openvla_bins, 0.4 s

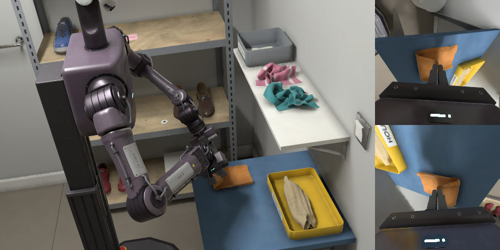R 136 187 1694, 47 42 77, -83 51 23, 3. L 119 127 1785, 56 81 21, 83 -51 -23, 3. Base. Camera 1207, -9 -82 -57

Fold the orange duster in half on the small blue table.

163 132 137 124 106 161 0 162 132 138 124 103 161 1 128 128 128
